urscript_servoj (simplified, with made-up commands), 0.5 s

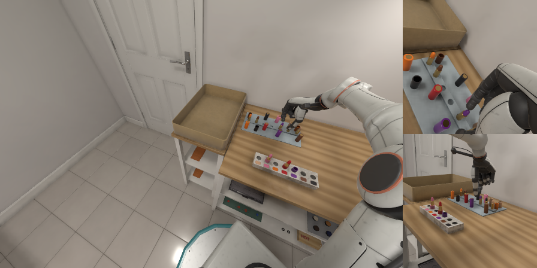R joints -15 27 79 14 56 -66, 703 276 94, -2 -1 -100, 62 79 -2, 24, tips 21 35 176, 22 99 178, 9 61 105, -14 57 93, -30 56 84. Torso joints 347. Base. Camera -3 214 611, 46 47 -75, 72 -70 0
servoj([-0.2696, 0.4756, 1.3741, 0.2382, 0.9692, -1.1470])
rq_move(210)
set_thumb([0.021, 0.035, 0.176])
set_index([0.022, 0.099, 0.178])
set_middle([0.009, 0.061, 0.105])
set_ring([-0.014, 0.057, 0.093])
set_little([-0.030, 0.056, 0.084])
set_torso([0.347])
set_base([0.000, 0.000, 0.0000])

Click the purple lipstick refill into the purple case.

servoj([-0.2833, 0.5631, 1.2492, 0.2279, 0.9925, -1.1356])
set_index([0.021, 0.099, 0.178])
set_middle([0.009, 0.061, 0.106])
set_ring([-0.014, 0.058, 0.093])
set_little([-0.031, 0.056, 0.084])
set_base([0.000, 0.000, -0.0001])
